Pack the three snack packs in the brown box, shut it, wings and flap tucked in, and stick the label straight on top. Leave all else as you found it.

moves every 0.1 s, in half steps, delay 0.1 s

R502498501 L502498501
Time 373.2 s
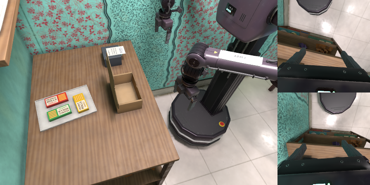C553 R536670485500600500544500410110e550555544 L556688385500600500544500410110e619602352

B501499503
B504498510
B507496520
B511494531
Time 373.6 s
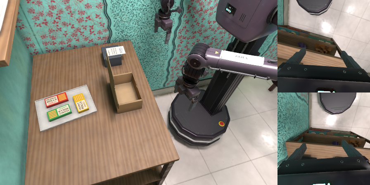C553 R535670482500600500547500412110e546555541 L558688383500600500547500412110e621602351

B515493541
B518491549
B521490556
B523489563
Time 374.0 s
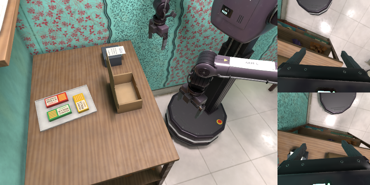C553 R527670468500600500557500418110e533555531 L562688372500600500557500418110e628602349

B525488568
B527487573
B528487576
L503500499 B529487578
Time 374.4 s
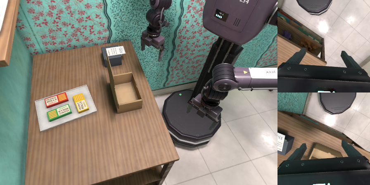C553 R519670442500600500574500432110e512555505 L574688356500600500574500432110e642602347

B529487578
B528487577
B527487574
B526488570
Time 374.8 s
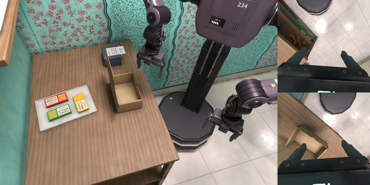C553 R517670407500600500589500454110e492555462 L593688339500600500589500455110e663602350

B524488565
B522489560
B519491552
B516492544
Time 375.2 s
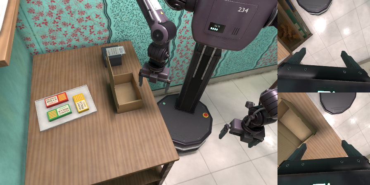C553 R521670384500600500596500472110e486555433 L608688331500600500596500472110e676602355

B512493535
R502498504 B509495525
B506498515
hold
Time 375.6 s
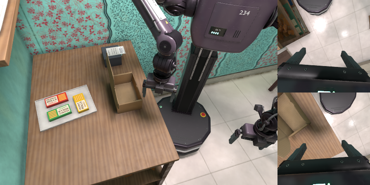C553 R524670374500600500598500480110e485555422 L615688328500600500598500480110e680602358

hold
hold
hold
hold
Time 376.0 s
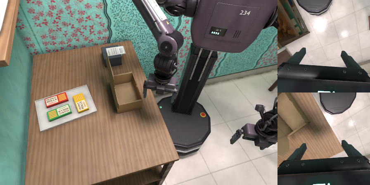C553 R524670374500600500598500480110e486555420 L616688328500600500598500480110e681602358

R497494501
R485470504497494501500e476510532
R469442510493488500500e463512567
R455422515491486499500
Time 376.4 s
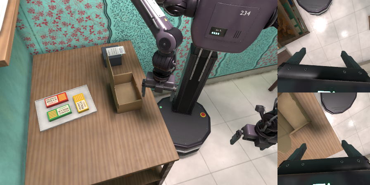C553 R522665374500600499599500483110e483556423 L616688328500600500598500480110e681602358

R447412517491484499500
R441412518491482499500e483506595
R434418518491484499500e489510590
R423432520493484500500e502500584
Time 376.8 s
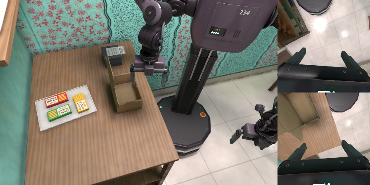C553 R509647377502600491600497496110e477558446 L616688328500600500598500480110e681602358

R414446523493484500500e520484580
R406458527493486500500e525482573
R401470531492488502500e521492558
R396484530493490503500
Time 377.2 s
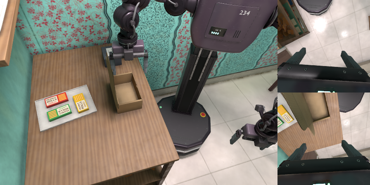C553 R490636382505599485600496508110e479557466 L616688328500600500598500480110e681602358

R396492530494490501500
R395498529497490501500
R396504530496492502500
R399516530494490501500
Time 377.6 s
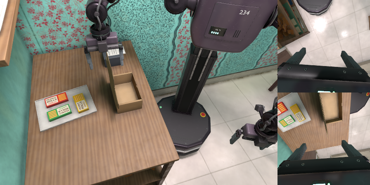C553 R467635388507598482599496516110e482558474 L616688328500600500598500480110e680602358

R405528529493490500495e496502492
R413546527494490501500
R420560525493488503490
R433576519492488502500
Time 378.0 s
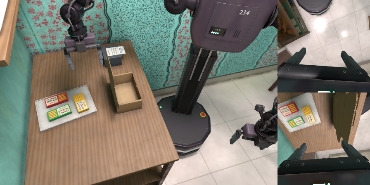C553 R446643394509597477597496525102e481559474 L616688328500600500598500480110e681602358

R448588515493490500495
R460596512494490501500
R468598512494490501495
R472600509494490501500
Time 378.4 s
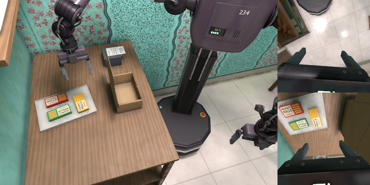C553 R433666398513595473594497534090e474570469 L616688328500600500598500480110e681602358

R473600508494490501494
R473602511493490500500
R473598511493490500496
R474592509494492501500
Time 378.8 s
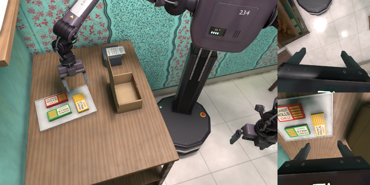C553 R426689399516594470591498542080e468585464 L616688328500600500598500480110e681602358

R478580507494494501500
R489546505
R499512504499498502500
hold
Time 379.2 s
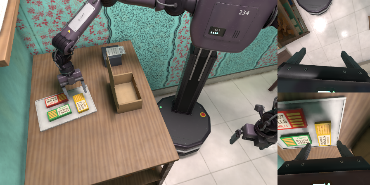C553 R423700400517593468589499545080e467595461 L616688328500600500598500480110e681602358

hold
hold
hold
R505496503
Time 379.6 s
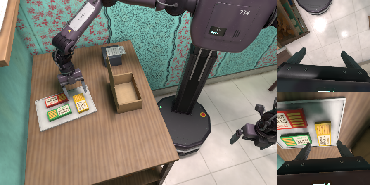C553 R423700400517593468589500546080e467595461 L616688328500600500598500480110e681602358

R509494504
hold
R505496503
hold
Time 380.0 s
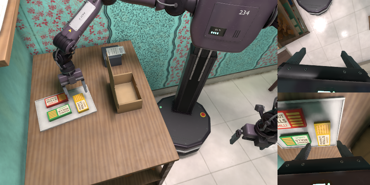C553 R424700400517593468589500546080e467594461 L616688328500600500598500480110e681602358

hold
R508516496
R511534491500502500500
R511544491
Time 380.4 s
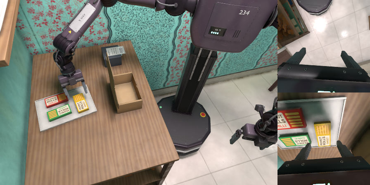C553 R424704399517593468589500545080e467598460 L616688328500600500598500480110e681602358

R508546496
R506542499
R504532501
R504516501
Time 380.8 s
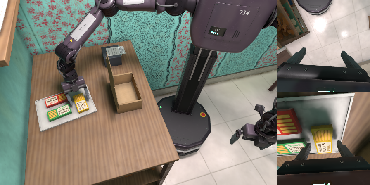C553 R425713398517593468589500545080e467608458 L616688328500600500598500480110e681602358

hold
hold
R504496505500500500468
hold
R503498502
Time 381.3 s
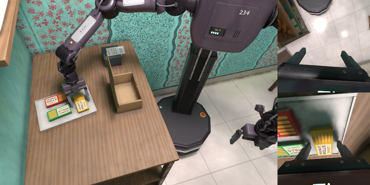C553 R425714398517593468589499545080e467608458 L616688328500600500598500480110e681602358

hold
hold
hold
hold
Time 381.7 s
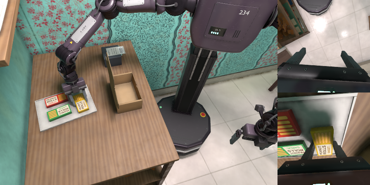C553 R425714398517593468589499545055e467608458 L616688328500600500598500480110e681602358

hold
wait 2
R507470505
R510442510499500502500
R512434535
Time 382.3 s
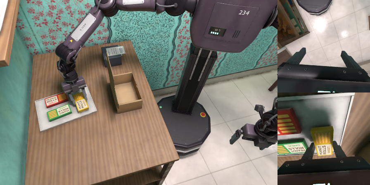C553 R425710398516593468589500545054e467606459 L616688328500600500598500480110e681602358

R514440563500502500500
R513454590
R509470606498502499500
R505478613498502499500
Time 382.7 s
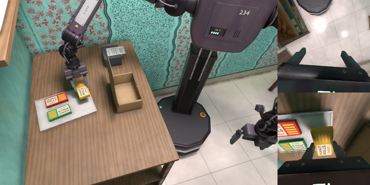C553 R427699413515594468590500544054e468582463 L616688328500600500598500480110e681602358

R506478611500502500500
R514478610500502500500
R523480608500504500500
R534482606500504500500
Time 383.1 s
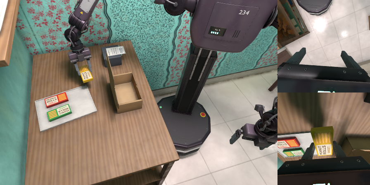C553 R430694441515593467591500542054e474570470 L616688328500600500598500480110e681602358

R543482603500504500500
R556484595500504500500
R568488584500504500500
R584490565500506500500
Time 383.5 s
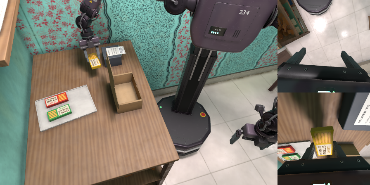C553 R440692460514593467592500539054e478564475 L616688328500600500598500480110e681602358

R597490545501506498500
R605492517501504498500
R607496486500504500500
R599498459500504500500
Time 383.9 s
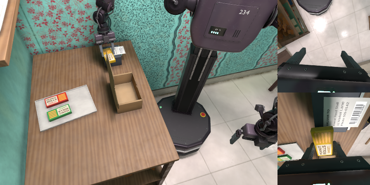C553 R461690467512594467594500535054e484556477 L616688328500600500598500480110e680602358

R588498439498504499500
R572500421498504499500
R557502408500504500500
R541502399501504498500
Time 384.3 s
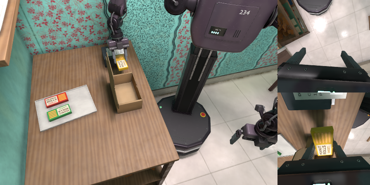C553 R480691448511593466595500531054e488550475 L616688328500600500598500480110e680602358

R528502396501504498500
R522502394500504500500
R520500394
R516500404499502502500
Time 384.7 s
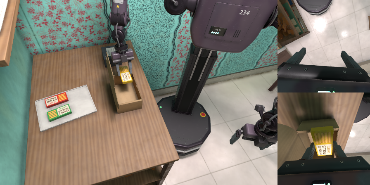C553 R485691427511594466596499529054e485553474 L616688328500600500598500480110e680602358

R513500421
R509498455498502499500
hold
R502498501
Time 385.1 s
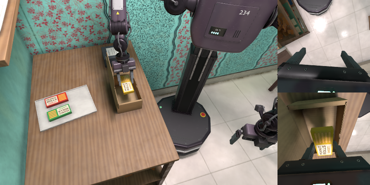C553 R487692413510593466596500527054e480559473 L616688328500600500598500480110e680602358

hold
R502502501
R499518502
R496538502
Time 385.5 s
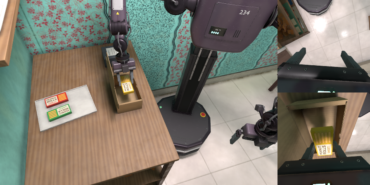C553 R486693413510593466596499528054e479561473 L616688328500600500598500480110e680602358

R496556502
R499566502
R501566503
R501560503
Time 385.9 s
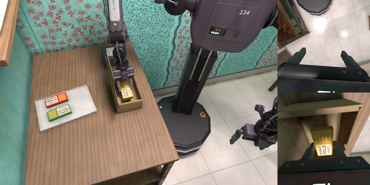C553 R485706413511593466596499528054e473571470 L616688328500600500598500480110e680602358

R503546502
R503530502500500500515
R503512502
hold
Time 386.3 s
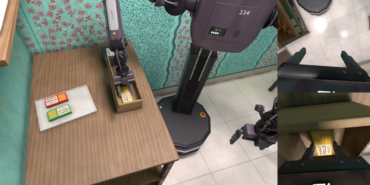C553 R486715413511593466596499528054e470581467 L616688328500600500598500480110e680602358

R502498501
hold
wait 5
R500498500
hold
